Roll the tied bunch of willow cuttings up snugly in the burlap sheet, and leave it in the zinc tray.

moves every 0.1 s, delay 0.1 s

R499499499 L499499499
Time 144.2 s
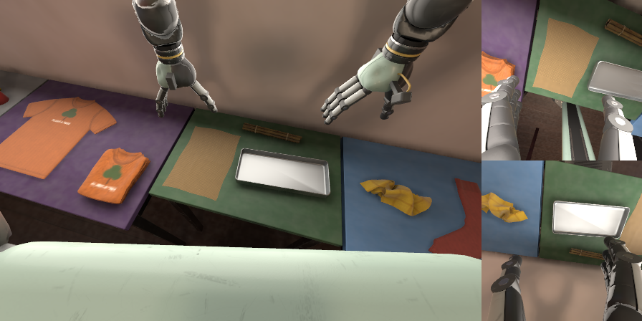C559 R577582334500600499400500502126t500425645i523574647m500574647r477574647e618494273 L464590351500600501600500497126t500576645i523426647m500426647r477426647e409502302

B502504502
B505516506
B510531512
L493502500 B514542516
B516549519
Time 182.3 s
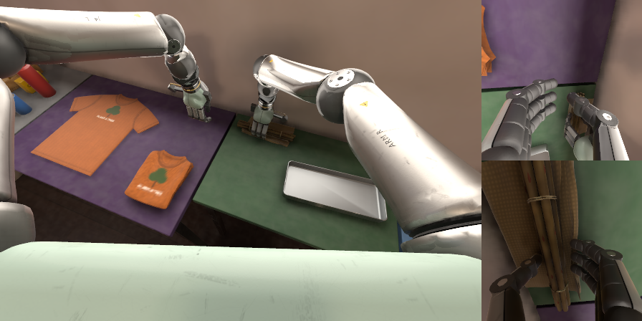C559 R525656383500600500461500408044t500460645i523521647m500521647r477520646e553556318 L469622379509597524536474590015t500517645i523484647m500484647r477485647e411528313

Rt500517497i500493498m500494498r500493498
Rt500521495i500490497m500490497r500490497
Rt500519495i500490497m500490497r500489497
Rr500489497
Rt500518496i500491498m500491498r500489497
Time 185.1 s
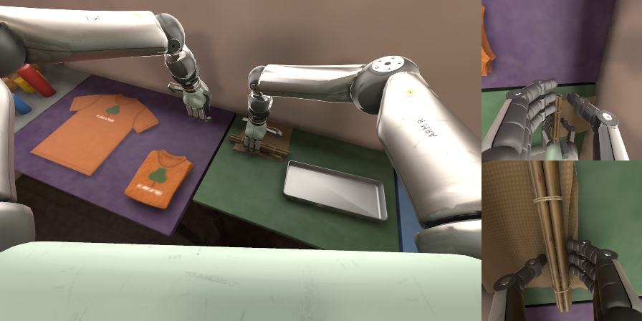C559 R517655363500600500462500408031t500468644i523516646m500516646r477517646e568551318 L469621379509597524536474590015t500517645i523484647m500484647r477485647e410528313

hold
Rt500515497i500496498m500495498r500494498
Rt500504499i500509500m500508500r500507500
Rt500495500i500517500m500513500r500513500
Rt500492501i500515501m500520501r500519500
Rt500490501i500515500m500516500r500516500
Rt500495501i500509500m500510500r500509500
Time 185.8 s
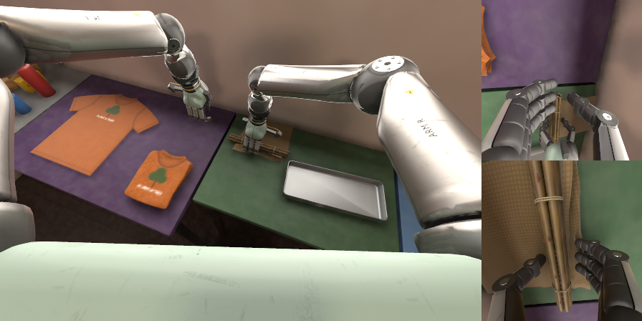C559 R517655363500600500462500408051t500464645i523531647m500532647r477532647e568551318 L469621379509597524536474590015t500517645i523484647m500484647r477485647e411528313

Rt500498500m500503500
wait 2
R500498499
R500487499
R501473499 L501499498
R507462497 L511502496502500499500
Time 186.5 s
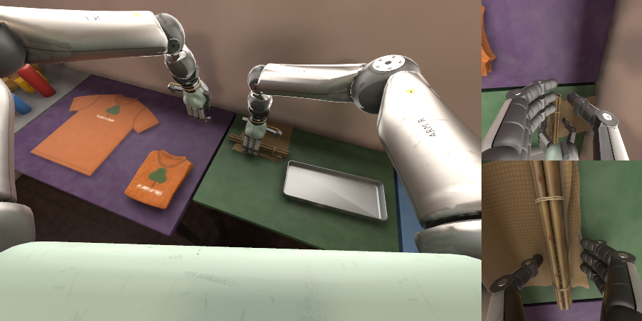C559 R517653363500600500462500408059t500460645i523538647m500538647r477538647e568549318 L469621379509597524536474590015t500517645i523484647m500484647r477485647e410528313

R513459495e516472498 L525507494504500498500
R527470493e524471495 L537511493506501498500
R541486490e534481492 L543513492507501498500
R548495488 L546516491507500497500
R549496489 L546515492508500497500
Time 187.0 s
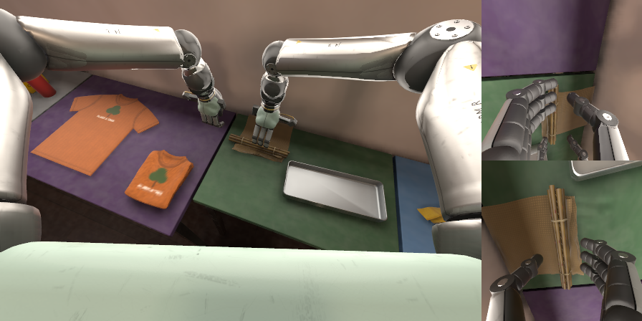C559 R529637361500600501462501408059t500460645i523538647m500538647r477538647e582536316 L484627377513594531536466587015t500517645i523484647m500484647r477485647e416532316

R548497489 L545515491508500497500e527514509
R546497489 L544515491508500496500e529512508
R540497490 L542518490507500497500e531516507
R531498491 L539521489505500498500e532520506
R517499495 L532520490503500498500
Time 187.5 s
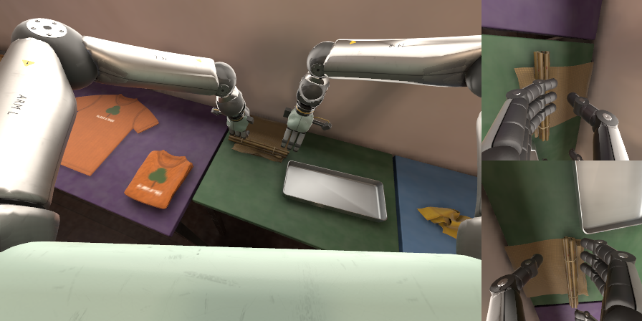C559 R553636355499600501462500408059t500460645i523538647m500538647r477538647e603534308 L508636372518588544534453581015t500517645i523484647m500484647r477485647e431539321

R505499498 L522518492
L511512495
hold
hold
hold
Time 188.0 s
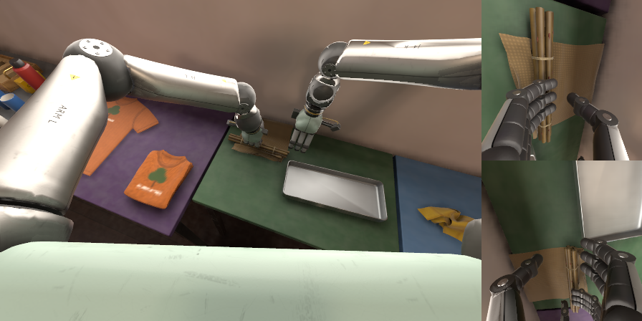C559 R558636354500600500462500408059t500460645i523538647m500538647r477538647e606534305 L519644369519587546533450580015t500517645i523484647m500484647r477485647e440546322

R495502500t500501500i500499500m500499500r500499500 L494500500494500503500t500501500i500499500m500499500r500499500
R489506501499500500500t500505500i500495500m500495500r500495500 L490501501489500505500t500504500i500496500m500496500r500495500
R485510502 L488501502487500505500t500508500i500492500m500492500r500492500
R482511502499500500500t500505500i500495500m500495500r500495500 L487502502486500506500t500510500i500490500m500490500r500490500
R480512501t500505500i500495500m500495500r500495500 L488502501486500506500t500510500i500490500m500490500r500490500
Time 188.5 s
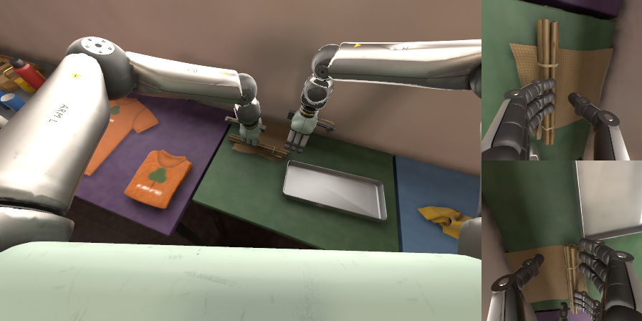C559 R554638355500600499462499408053t500463645i523535647m500535647r477534647e602535308 L516644370514593534536463586022t500521645i523481647m500481647r477481647e442545322

R480512501499500501500t500501500i500499500m500499500r500499500 L489501501487500506500
R482512501t500507498i500497499m500496499r500497499 L488501501487500506500
R484510501t500502500i500498500m500498500r500498500 L488502501487500506500
R486508501500500500500t500504500i500498500m500497500r500498500 L488503501486500505500
R490505501t500510498i500494499m500494499r500494499 L489502501487500505500
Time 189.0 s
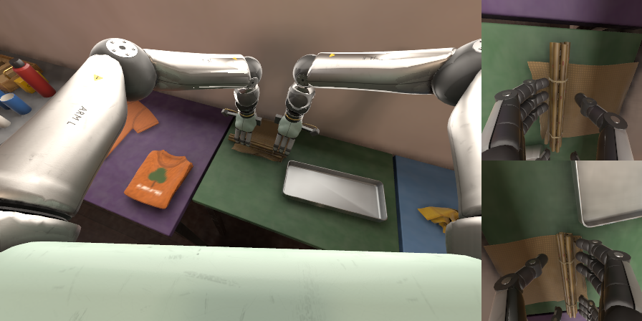C559 R544645356499600497462497408043t500469644i523530646m500530647r477530646e594540312 L509646370503600509538491592041t500530645i523471647m500471647r477471647e453546322

R495503499t500501500i500499500m500499500r500499500
Rt500498500m500501500r500501500 L498498499498500501500
hold
hold
Rm500501500
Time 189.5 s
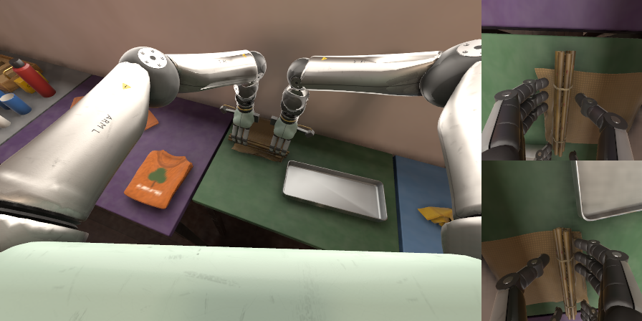C559 R542647356499600497462497408039t500471644i523528646m500528646r477528646e592542313 L507647371499600496539504592042t500531645i523471647m500471647r477471647e462548320

R499499499
R498499499 L499500498
hold
L498499498
R499499499
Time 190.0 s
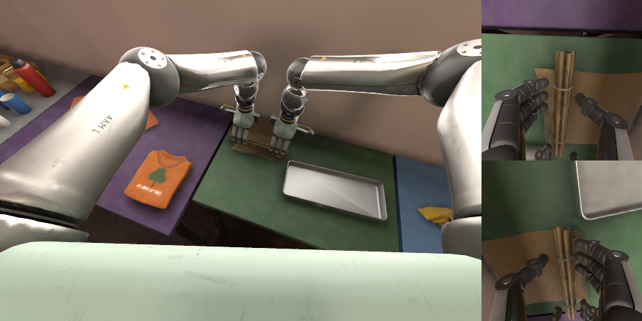C559 R541647356499600497462497408041t500470644i523528646m500529647r477529646e591542313 L507647371499600496539504592042t500531645i523471647m500471647r477471647e462548320

hold
hold
R500508499 L499508498
R500516499 L499516497
R500516499 L499517497
R499512499500500500500 L498513498
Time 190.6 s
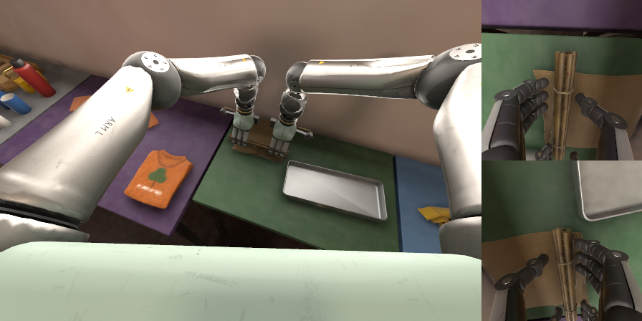C559 R541651357499600497462497408041t500470644i523528646m500529647r477529646e591544314 L507651370499600497539504592042t500531645i523471647m500471647r477471647e462550320

R499509499 L499509498
R499506499 L499506498
R500503499 L499502498
L499500498
hold
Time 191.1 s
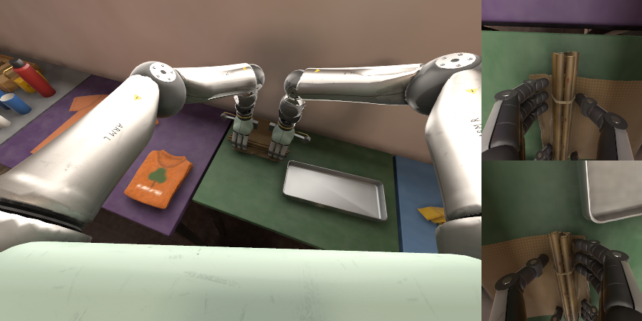C559 R541656357498600497462497408041t500470644i523528646m500529647r477529646e590547314 L506656370499600497539504592042t500531645i523471647m500471647r477471647e463554319

hold
R499500499 L499501498
R499502499 L499502498
R499504498 L499502498
R500504499 Lt500501500
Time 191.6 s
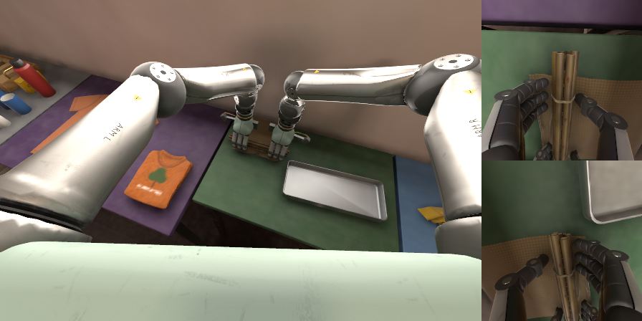C559 R541656357498600497462497408041t500470644i523528646m500529646r477529646e590548314 L507656371499600497539503592041t500530645i523471647m500471647r477471647e464554320

hold
Lr500501500
Ri500501501 L499502498
R500502499
Ri500502501m500501501
Rr500499501 Lt500502500r500501499
hold
Lt500502501i500501500
Rr500499500
Rt500498501i500504501m500503501r500501500 Lt500504501i500498500m500498500r500497501
R499502497500500500500t500494501i500508501m500507501r500505500 L498502496500500500500t500509501i500494500m500494500r500493501
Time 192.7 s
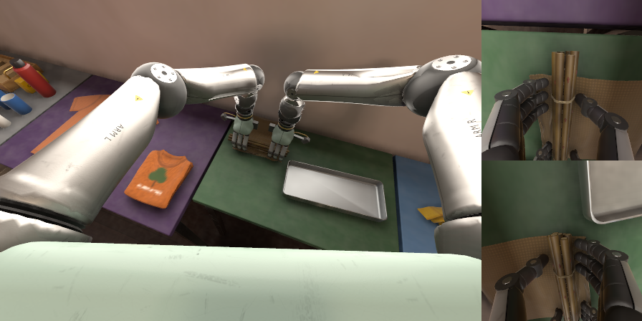C559 R541657357498600497462496408041t500470644i523528647m500529646r477529647e589548315 L507656371499600497539503592042t500530645i523471647m500471647r477472646e464554320

R498502495t500491500i500513500m500512500r500510499 L497502494501500500500t500514501i500489500m500489500r500490501
R497502494499500500500t500488500i500518499m500517500r500515499 L496502493t500519500i500485500m500485500r500488500
R497502494t500484500i500520499m500518500r500517499 L496502493t500521499i500484499m500484499r500486499
R497502494t500484500i500511500m500509500r500511500 L496502494500500500500t500518499i500487499r500487499
R498502495t500486500i500501500m500500499r500502500 L496502494t500514499i500498500m500498500r500495500
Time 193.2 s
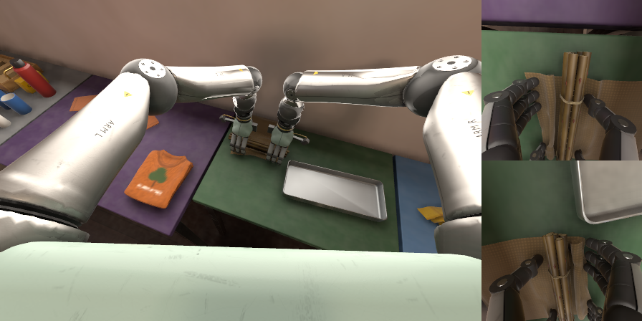C559 R540657355498600496462495408070t500459645i523548646m500547647r477546646e590548315 L506656369499600499539502592075t500547645i523454646m500454646r477457646e459553321

R498502495t500489499i500495500r500497500 L497502494t500504500r500502501
R498501495m500497500 L497501494t500488500i500507500m500507500r500508500
R498501495 L497501494t500476499i500510500m500510500r500511499
R498501494t500498500 L496502494t500471498i500512500m500512500r500512499
R497501494t500501501 L496503493499500500500t500479498
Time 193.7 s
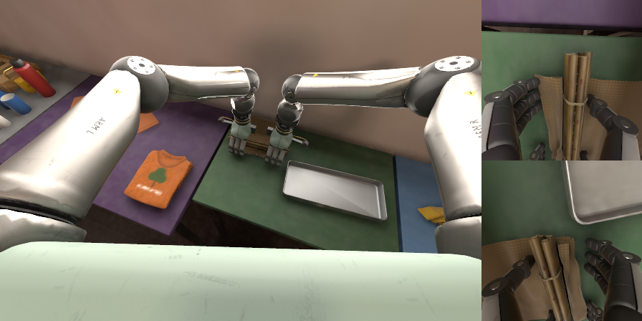C559 R539657352498600496462496408079t500447644i523545646m500545647r477544646e590548314 L504656366499600499538501592064t500542644i523459646m500460646r477462646e455552321

R497501494t500504501 L496502492i500509499m500508499r500508499
Rt500506501 Lt500493500i500508500m500507500r500507500
R500502497t500507501 L498502497t500497501
Rt500508501 L498502498t500499501
Rt500508501 Lm500502500r500503501
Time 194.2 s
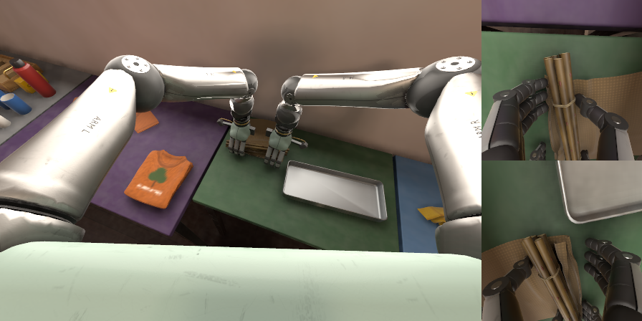C559 R538657351498600497462496408078t500448644i523545646m500544647r477544646e591548314 L504656365500600499539501592040t500528644i523470646m500470646r477472646e453552322

Rt500508501 Lt500500501
Rt500508501
Rt500508501 Lt500501501r500501500
hold
Rt500507500
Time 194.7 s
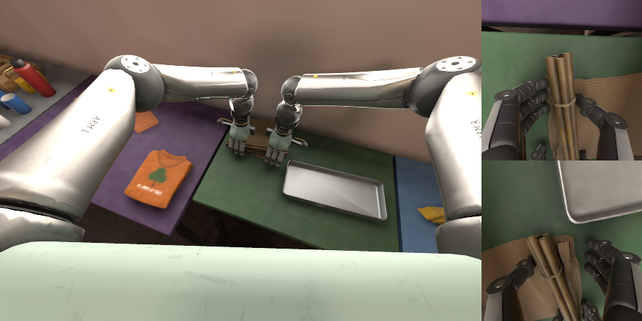C559 R538657351498600497462497408073t500453645i523545646m500544647r477544646e591548314 L504656365500600499539501592040t500529644i523471646m500471646r477474647e453552322

hold
R500500498t500504500i500497500m500497500r500497500 L499500499500500500500
R501493501499499500500t500505500i500495500m500495500r500495500 L499492501502500499500t500502501i500499500m500500501r500499500
R502484504500497500500t500505500i500495500m500495500r500495500 L500482502504500499500t500503501m500499500r500496500
R501473503500496500500t500505499i500495500m500495500r500495500 L499472500505500498500t500503500i500498500m500498500r500495500
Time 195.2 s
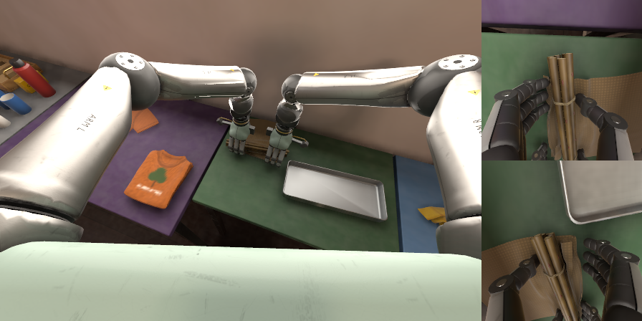C559 R539655351499600497463496407065t500458645i523542646m500541647r477541646e591548313 L504654365500600501539499592042t500530645i523471646m500471647r477473647e451551321

R497471501500496500500t500500499i500500501m500499500r500500501 L494471496506500497500
R488476504501495500500t500505499i500497500m500497500r500497500 L484476492507500497500m500499500
R479483508501494500500t500501500i500499500m500499500r500499500 L475484489507500497500
R472491512501495499500i500499500 L470488488506500497500
R470497512502495499500t500508499i500495499m500495499r500495499 L469491487506500497500
